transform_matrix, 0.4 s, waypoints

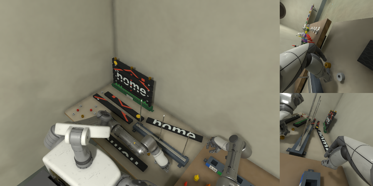R 690 -412 137, -2 24 -97, 42 88 21, 4, tips 16 36 135, 17 65 136, 7 47 80, -11 43 71. L 482 -207 15, 38 -15 -91, 38 92 0, 15, tips 16 -28 122, 17 -73 124, 7 -47 80, -11 -43 71. Base. Camera -178 -397 1270, 62 39 -68, 56 -83 4
right matrix: -0.906 0.423 -0.020 0.690 0.406 0.882 0.241 -0.412 0.119 0.210 -0.970 0.137; gripper: 0.004; thumb: 0.016 0.036 0.135; index: 0.017 0.065 0.136; middle: 0.007 0.047 0.080; ring: -0.011 0.043 0.071
left matrix: -0.844 0.381 0.378 0.482 0.350 0.925 -0.152 -0.207 -0.407 0.004 -0.913 0.015; gripper: 0.015; thumb: 0.016 -0.028 0.122; index: 0.017 -0.073 0.124; middle: 0.007 -0.047 0.080; ring: -0.011 -0.043 0.071
base: 0.000 0.000 0.000

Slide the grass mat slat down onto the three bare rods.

right matrix: -0.904 0.426 -0.026 0.690 0.408 0.880 0.242 -0.412 0.126 0.208 -0.970 0.137; gripper: 0.005; index: 0.017 0.065 0.135; ring: -0.011 0.043 0.070
left matrix: -0.842 0.379 0.383 0.482 0.347 0.925 -0.154 -0.207 -0.413 0.003 -0.911 0.049; gripper: 0.016
base: 0.000 0.000 0.001
